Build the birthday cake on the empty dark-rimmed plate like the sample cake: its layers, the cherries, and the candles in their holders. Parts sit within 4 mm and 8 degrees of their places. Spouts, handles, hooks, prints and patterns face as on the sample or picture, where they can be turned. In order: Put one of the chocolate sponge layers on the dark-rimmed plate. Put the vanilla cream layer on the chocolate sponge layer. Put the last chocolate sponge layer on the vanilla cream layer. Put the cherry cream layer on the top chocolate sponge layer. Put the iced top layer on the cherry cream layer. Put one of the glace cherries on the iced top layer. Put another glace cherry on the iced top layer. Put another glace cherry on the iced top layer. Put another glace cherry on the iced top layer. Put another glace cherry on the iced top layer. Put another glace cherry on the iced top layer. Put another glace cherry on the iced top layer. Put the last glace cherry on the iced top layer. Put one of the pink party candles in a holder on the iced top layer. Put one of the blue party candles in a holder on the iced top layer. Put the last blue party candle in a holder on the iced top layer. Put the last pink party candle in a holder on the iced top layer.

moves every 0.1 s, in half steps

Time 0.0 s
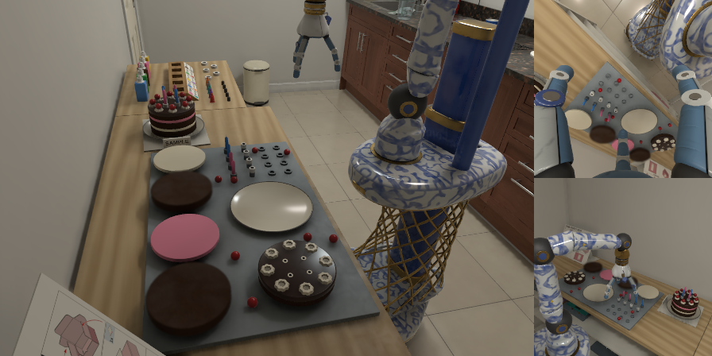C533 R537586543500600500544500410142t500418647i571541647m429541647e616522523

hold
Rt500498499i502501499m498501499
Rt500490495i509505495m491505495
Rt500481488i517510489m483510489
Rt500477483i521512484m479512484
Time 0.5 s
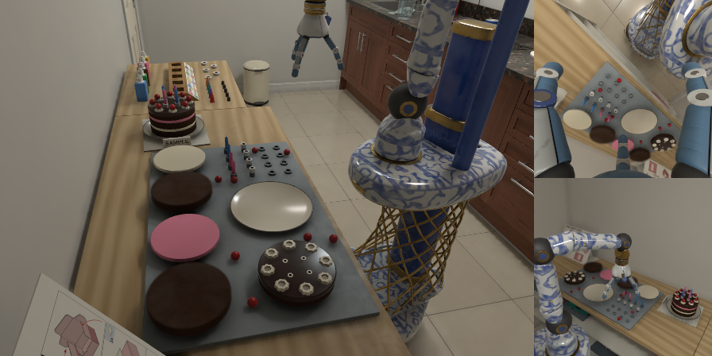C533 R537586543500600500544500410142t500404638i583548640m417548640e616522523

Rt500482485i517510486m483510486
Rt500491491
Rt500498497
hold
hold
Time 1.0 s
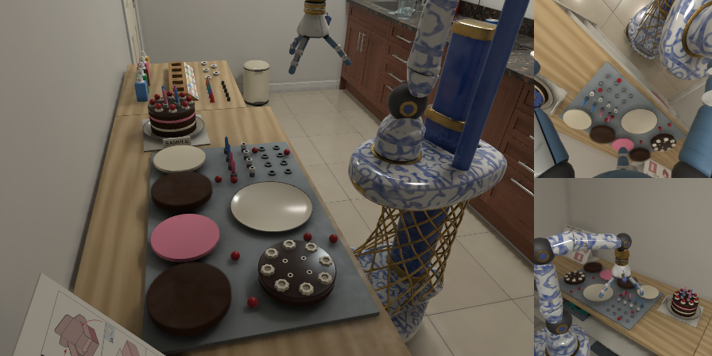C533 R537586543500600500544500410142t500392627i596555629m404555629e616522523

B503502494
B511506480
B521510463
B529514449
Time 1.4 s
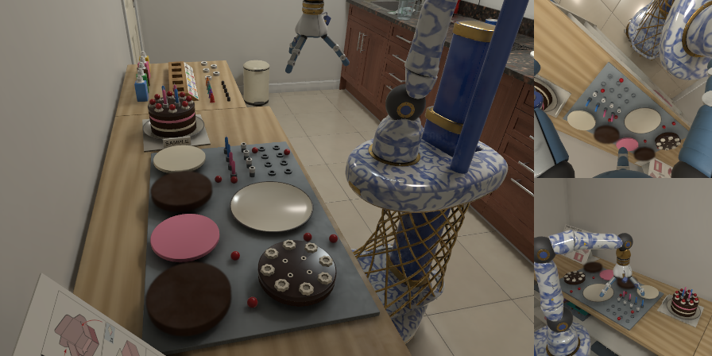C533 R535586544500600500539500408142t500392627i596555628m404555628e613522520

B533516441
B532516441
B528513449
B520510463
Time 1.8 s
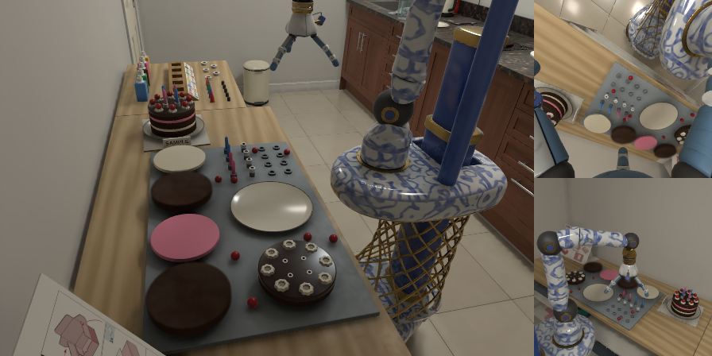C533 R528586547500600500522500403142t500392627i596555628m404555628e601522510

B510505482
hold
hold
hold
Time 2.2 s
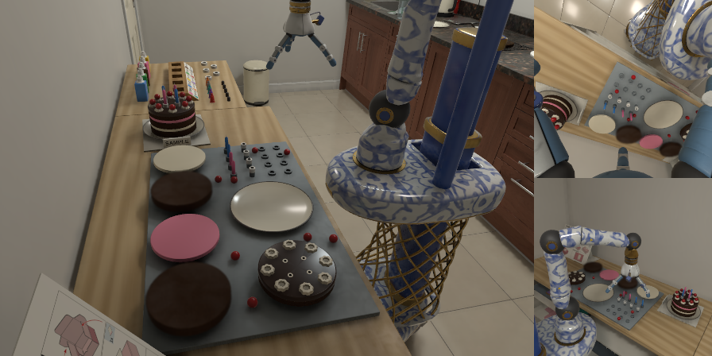C533 R527586548500600500519500402142t500392627i596555628m404555628e598522508

hold
R493504493500502500500t500505505i496498503m504498503
R483510484t500506506i490494507m510494507
R468520467500506500500i490494507m510494507
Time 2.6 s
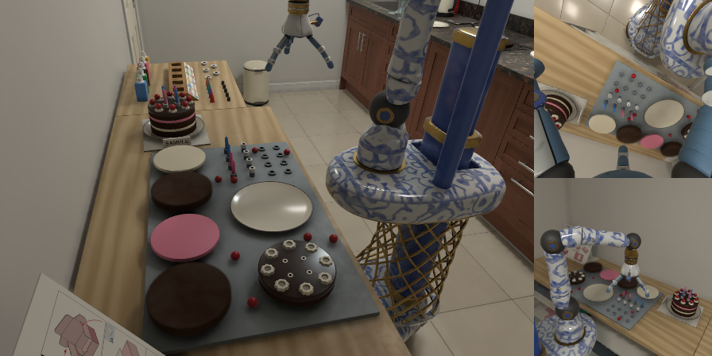C533 R525587546500600500518500402142t500396631i591553632m409553632e598522508

R453530453500510500500t500506505i496498502m504498502
R442536442500510500500t500502501i501500499m499500499
R436540434500510500500t500509505i492495505m508495505
R434540433499512501500t500502501i498499501m502499501
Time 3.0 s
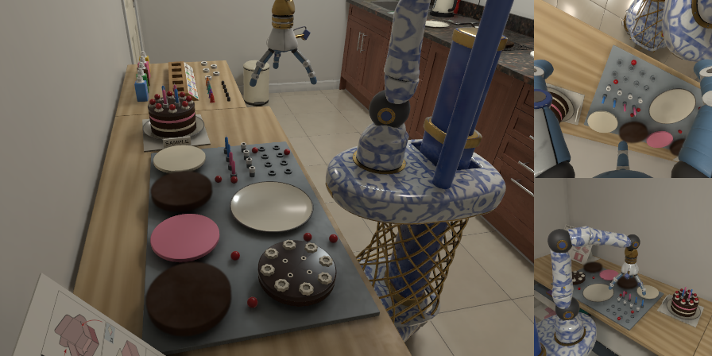C533 R513595534501600500511500401142t500402636i586549635m414549635e590522511

R434540433499512501500t500504503i494497504m506497504
R434540433500512503500t500509505i488493507m512493507
R433542434500512503500t500498499i502501499m498501499
R433540434499512501500
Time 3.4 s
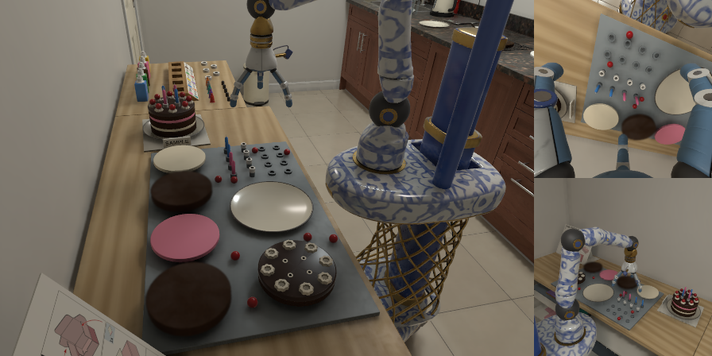C533 R500603521501600501502501400142t500409640i577544641m423544641e578523513

R432542433499512501500
R434542433499512501500
R434540433499512501500
R432540433499512501500
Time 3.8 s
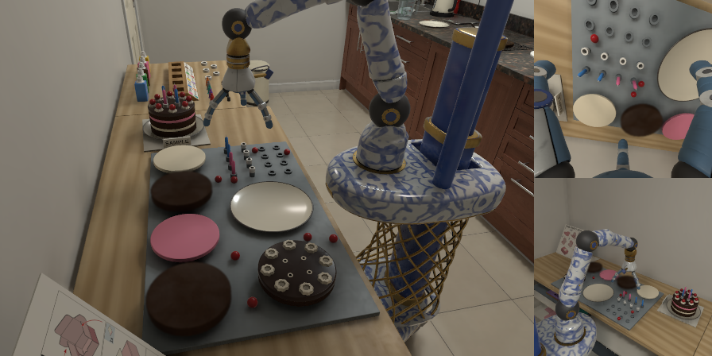C533 R486612506501600500493500400142t500402636i584549637m416549637e561527514

R432542433500512503500
R433542434500512503500
R432542433500512503500
R432542433499512501500
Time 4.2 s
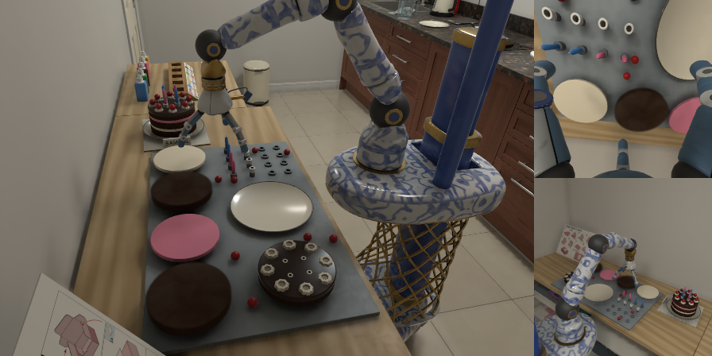C533 R469623488501600501482501402142t500402636i584549636m416549636e544537509

R433540434499512501500
R433540437499512501500
R436538440499512504500
R446532449500510503500
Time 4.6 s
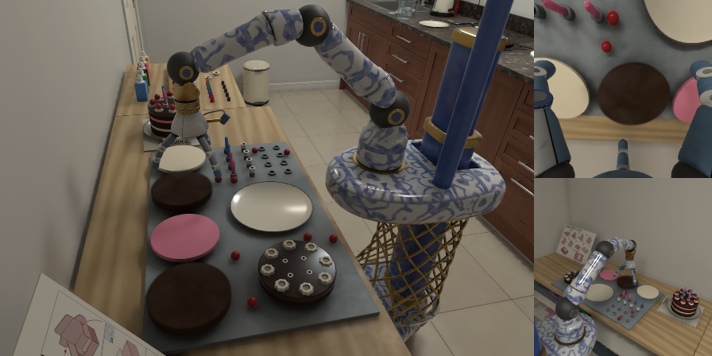C533 R455632474501600500473500404142t500402636i584549636m416549636e529550501

R458524460500508503500
R470518474
R483510484499502501500
R493504493
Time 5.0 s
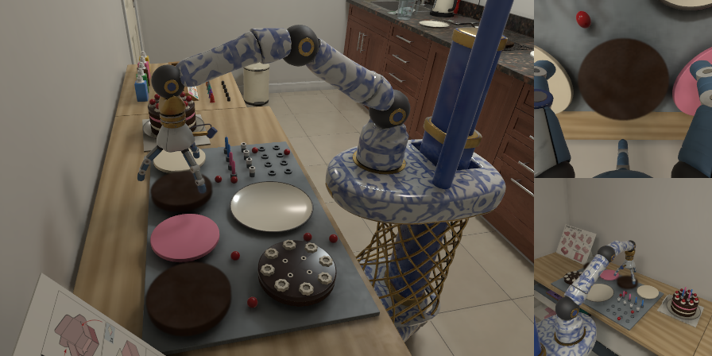C533 R448636467501600500470500405142t500402636i584549636m416549636e523560496

hold
hold
hold
hold
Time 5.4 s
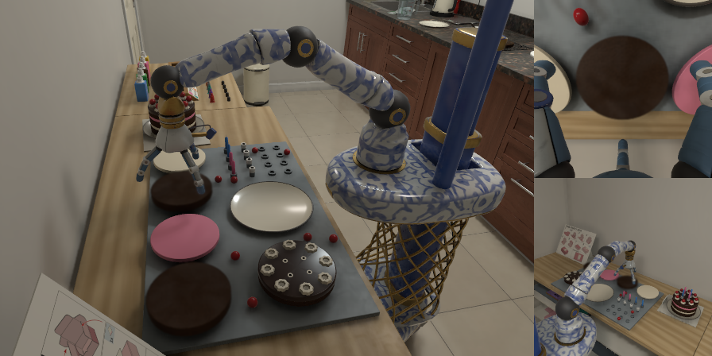C533 R448637467500600500470500405142t500402636i584549636m416549636e523560496

R501510501
R501522501
R501538501
R501550501501502501500
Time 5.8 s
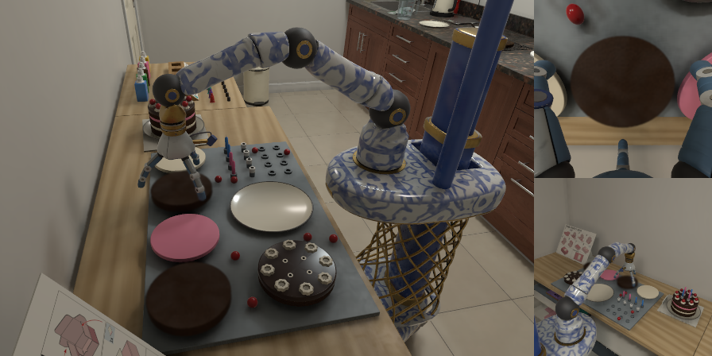C533 R448643467500600500469500405142t500402636i584549636m416549636e522561496

R501554501
R501550501
R501538501
R500522500t500503502i498499502m502499502
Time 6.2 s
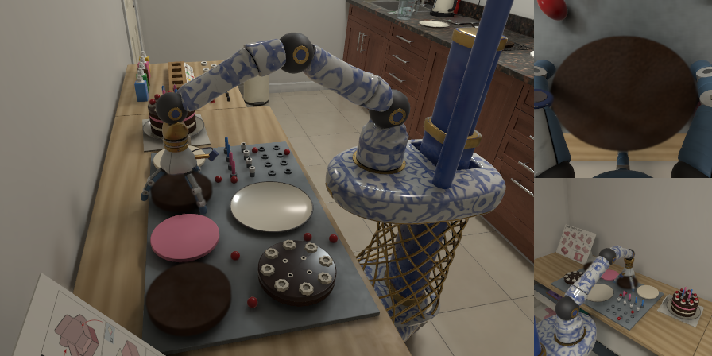C533 R448653468500600501469500405142t500402636i585549636m416549636e521564495

Ri497499502m503499502
Rt500505503i493496504m507496504
R500496500t500509504i488493506m511493506
R500494500
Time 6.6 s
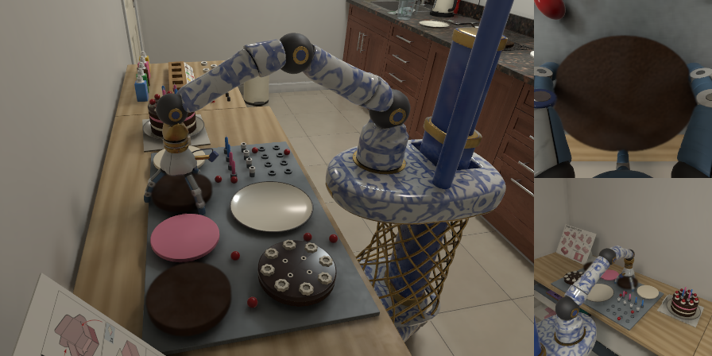C533 R448653467500600500469500405142t500409640i577545641m423544641e521564495

R500494500t500505503m507496504
R499496501t500503502i495497503
R499496501t500511506i489494507m511494506
R500496500t500512507i488493508m512494507
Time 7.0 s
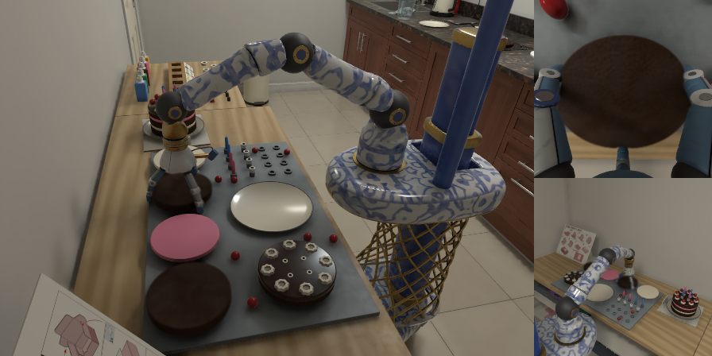C533 R448652467500600500469500405142t500414643i573542643m428541644e521563495

R500494500t500512506i487492507m512493506
R500492500t500507503i491494504m508495504
R501494501t500504502i494497503m504498502
Rt500502501i497498502m502499501
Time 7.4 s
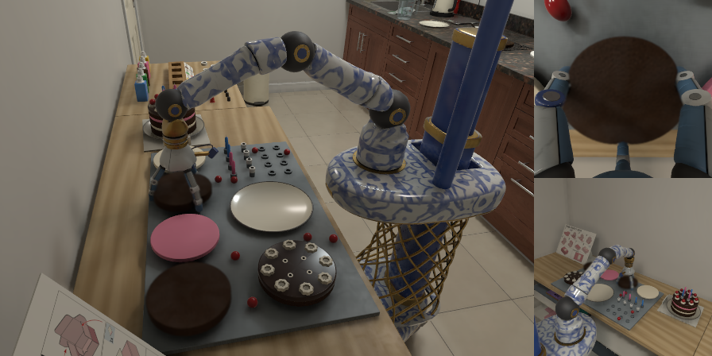C533 R448650468500600500469500405141t500421647i568540647m433539648e521563495

R500500500t500502500i497498501
Rt500504501i495497502m504498501
Rt500508502i489494503m509495503
Rt500509502i488493503m511494503
Rt500507502i490494503m509495503
Rt500504501i494496502m505497501
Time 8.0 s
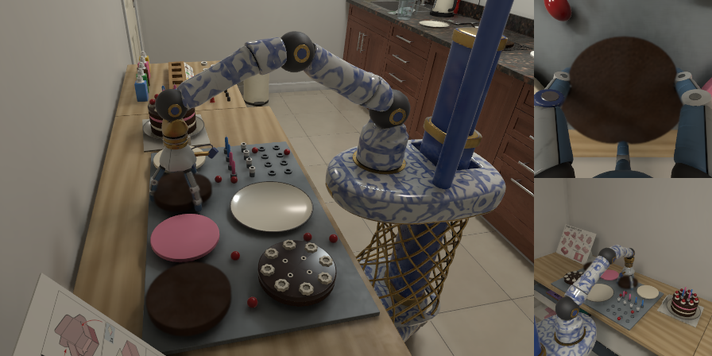C533 R448650467500600500469500405134t500424648i565538648m436537649e521563495

Rt500502500i497498501m502498500
Rt500501500i498499501m501499500
Ri498499500m501499500
R500496500i498498500m501499500
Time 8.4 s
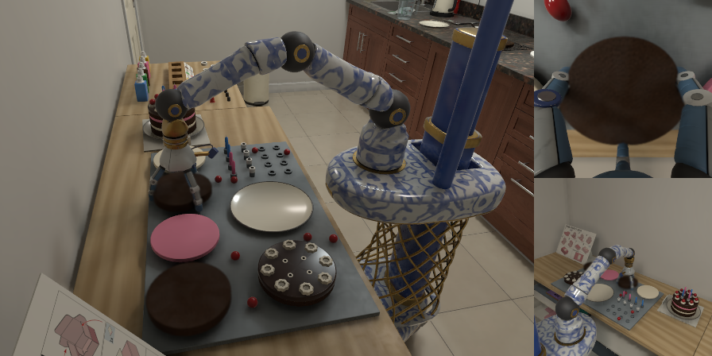C533 R448650468500600500469500405140t500422647i568540647m433538647e521563495

R500484500t500502500i497498500m502499500
R500474500i497498501m502499501
R503468500
R513466498
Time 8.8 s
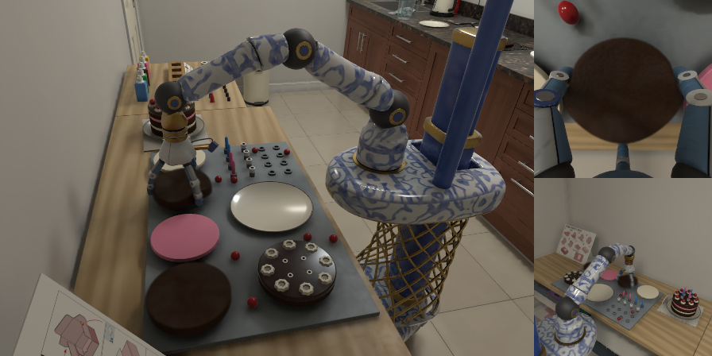C533 R449645467500600501469500405142t500421646i569540646m431539646e522561496

R535472495
R561480488i497498501
R583486485m503499501
R597490484
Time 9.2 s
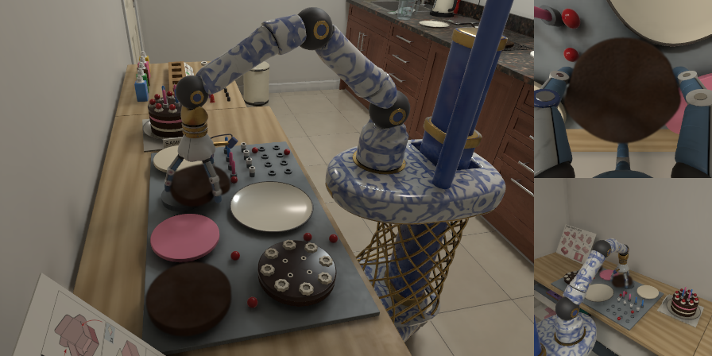C533 R464641465499600500469500405142t500421646i569540646m432540646e531549497

R603494484
R604498483
R603500484
R601502483
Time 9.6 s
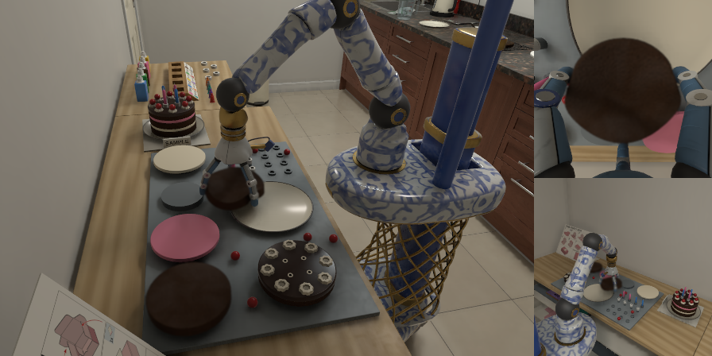C533 R486641461499600500469500405142t500421646i569540646m432540646e545537497

R599504483
R592506485
R575508488
R555510491
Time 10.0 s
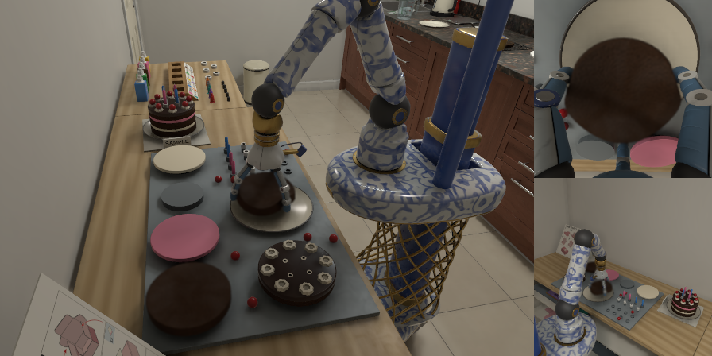C533 R505643458499600500469500405142t500421646i569540646m432540646e557531497

R532512495
R515508495
R506504497
hold
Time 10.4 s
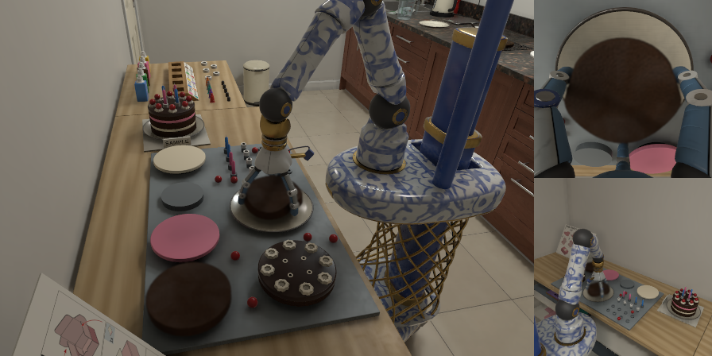C533 R508645457500600500469500405142t500421646i569540646m432540646e558530497

hold
hold
hold
hold
R500508500
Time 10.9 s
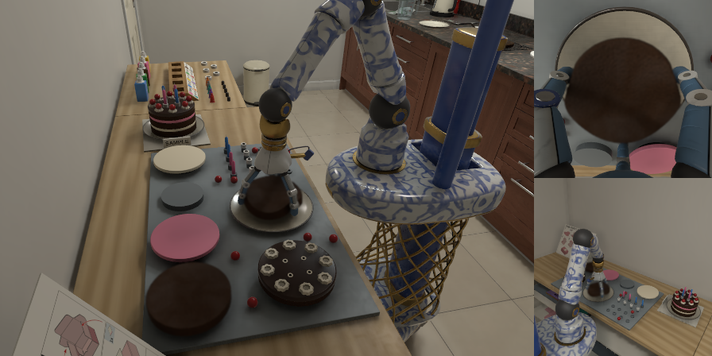C533 R508645457500600500469500405142t500421646i569540646m432540646e558530497

R500518497
R500520497
R501516499t500502501
R500508500t500497500i501500500m498501499
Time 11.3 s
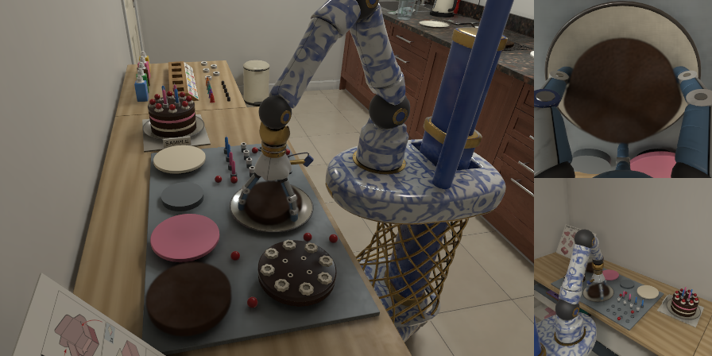C533 R508649457500600500469500405142t500421646i569540646m432540646e555532495

Rt500490496i508504496m492505495
Rt500487494i511506494m488507494
Rt500489494i510506494m490506494
Rt500493496i507504496m493504496
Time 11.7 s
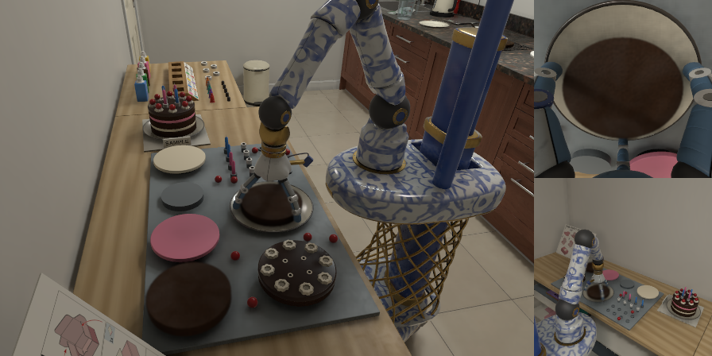C533 R508649457500600500469500405142t500407640i580546640m420546641e555532495

Rt500498498i503502498m497501498
Rm500500499
Ri499500500m501499500
Rt500501501
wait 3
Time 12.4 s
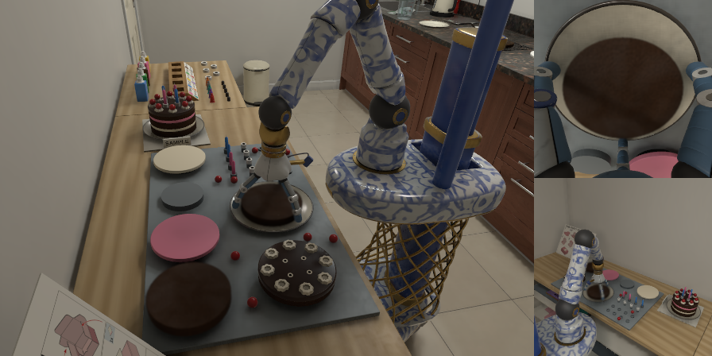C533 R508649457500600500469500405142t500406639i582547639m419547639e555532495

R500488500
R500476500t500502501i499499501m501500501
R499464501t500503502i497498502m503499502
R497454503t500512505i485491507m515492507
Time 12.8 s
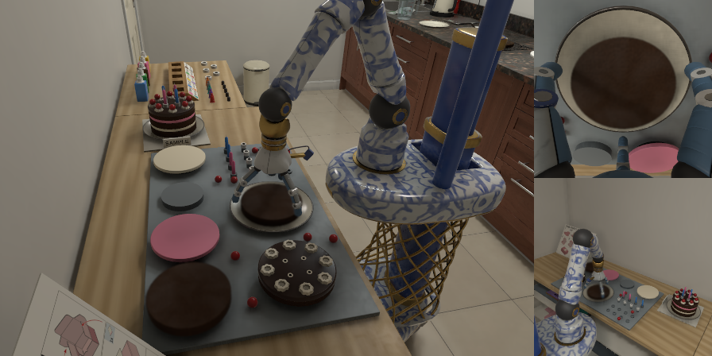C533 R508643457500600500469500405142t500409641i579546640m421546640e558530497

R488456510t500499500i501500500m499500500
R474466522t500507503i491494505m510494505
R456474535t500500501i502501501m498501501
R442480544t500496498i504503498m495502498
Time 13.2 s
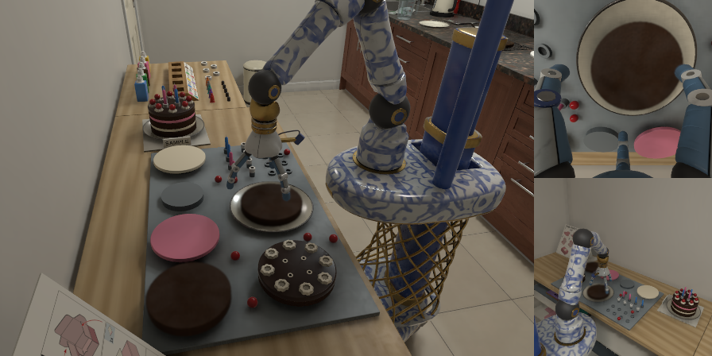C533 R500636463500600500469500405142t500414644i574543644m426543644e559529500

R431488553m493504496
R424496560
R421500563
R420502565500498500500
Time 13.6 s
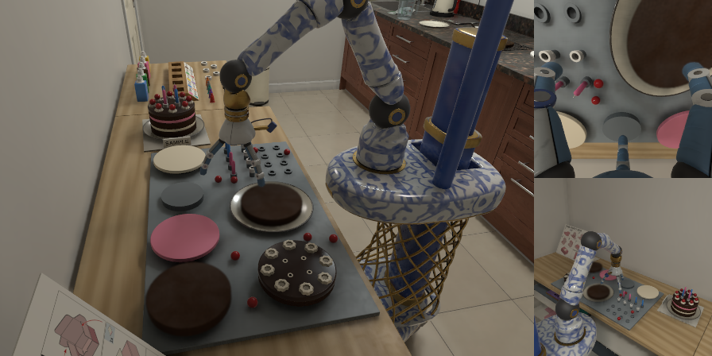C533 R483635476500600500469500405142t500408640i579546641m421546641e551532503

R421504563
R421508563
R423510562
R421510560
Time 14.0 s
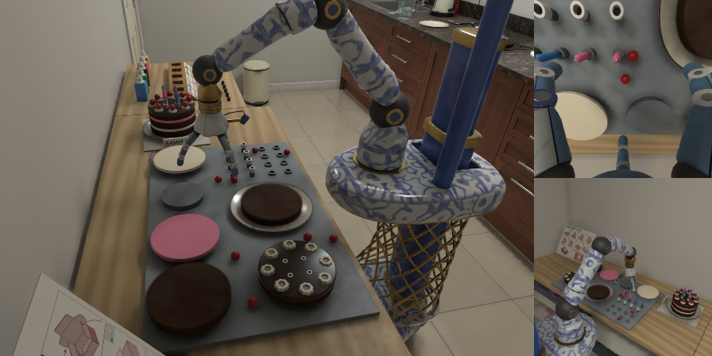C533 R466637490501600500470500405142t500408640i579546641m420546641e540540507

R420512562
R421514563
R424514560
R428514556
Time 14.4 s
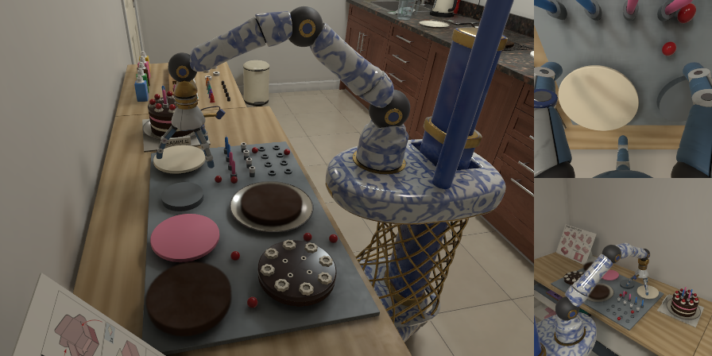C533 R449640504501600500470500405142t500408640i579546641m420546641e527552512

R439514547
R454510537
R468506525
R481504515
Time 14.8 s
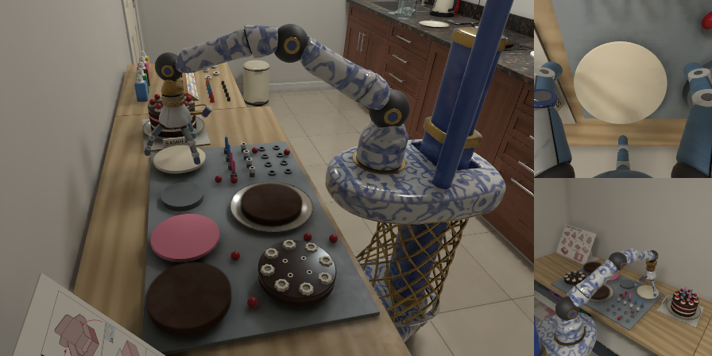C533 R439642511501600500470500405142t500408640i579546641m420546641e520563515

R492502506
R499500501
hold
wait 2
R500506500
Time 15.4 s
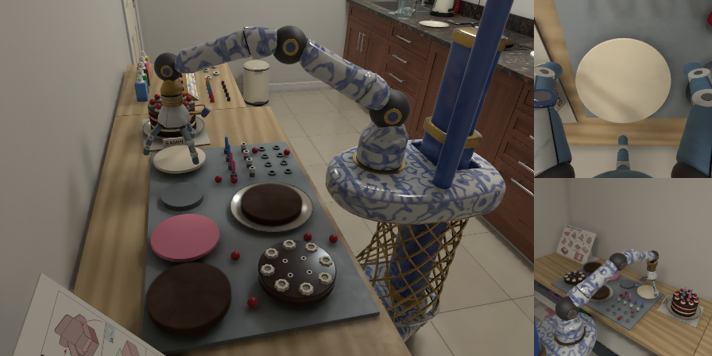C533 R439642511500600500470500405142t500408640i579546641m420546641e519564515

R501514501
R503522500
R503526500500502500500
R500522500
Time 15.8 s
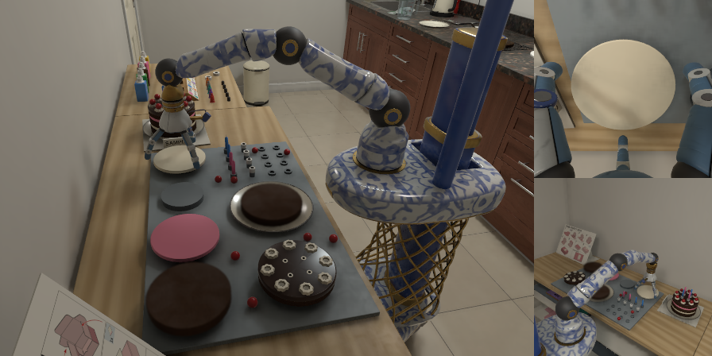C533 R439647512500600500469500405142t500408640i579546641m420546641e518565515

R500514500
hold
R500502500
hold
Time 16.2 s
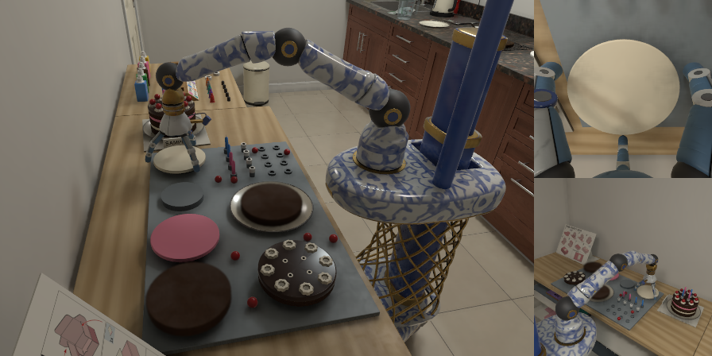C533 R439648512500600500469500405142t500408640i579546641m420546641e518565515

Rt500506504i496497503m504498503
hold
Rt500505503i496497503m504498503
Rt500503502i496498503m504497503
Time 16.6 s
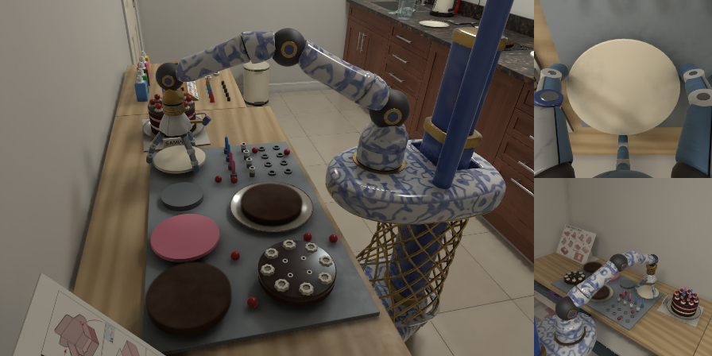C533 R439649512500600500469500405142t500413644i576544643m424544643e518565515

Ri496498503m504497503
Rt500503502i495498503m505497503
Rt500504502i499500500m501500500
Rt500502500i494497502m505497502
Rt500505501i489494504m510494504
Ri489493505m511493505
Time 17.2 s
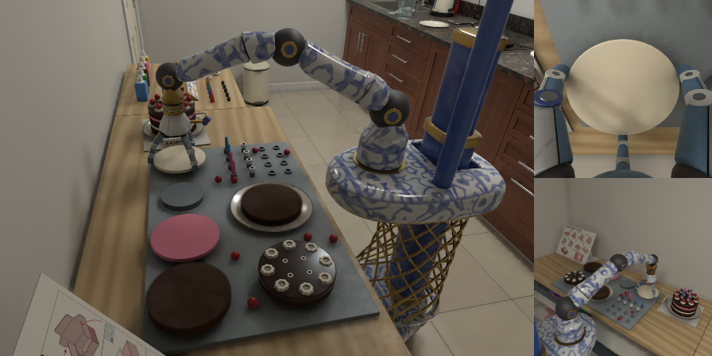C533 R439648511500600500469500405142t500415645i573542645m427541645e518565515

Rt500506502m511495504
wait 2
R501488501m509495504
R503474500
R510464493
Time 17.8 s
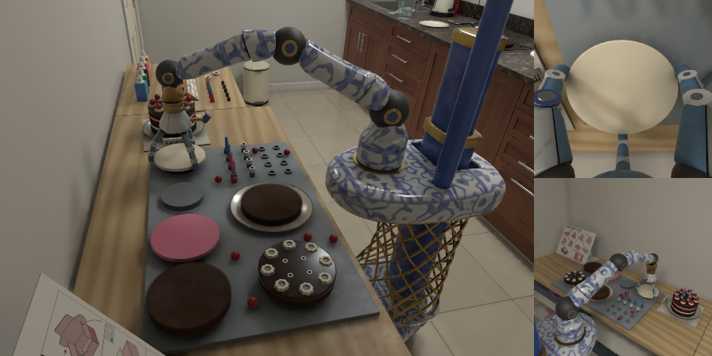C533 R439646512500600500469500405142t500416645i572541646m428541646e519564515

R518458484
R535458472
R551464460
R565470449t500506502i492496503
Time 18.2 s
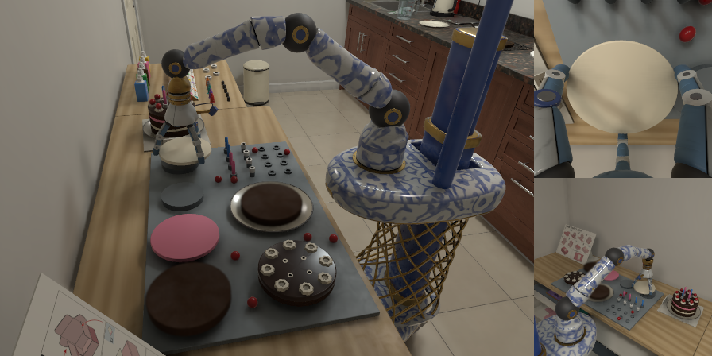C533 R447638506500600500469500405142t500416645i572541646m428541646e526554513

R576476440
R583482435
R584486434
R583492433
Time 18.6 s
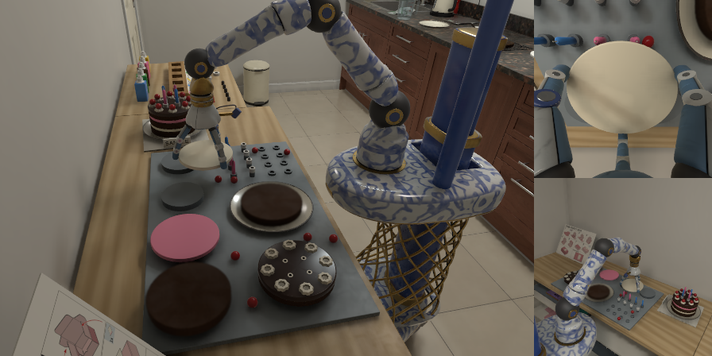C533 R462634494499600500469500405142t500416645i571541646m428541646e539541508

R583496433t500506503i493495503m507495503
R584498434
R583500435
R583504435
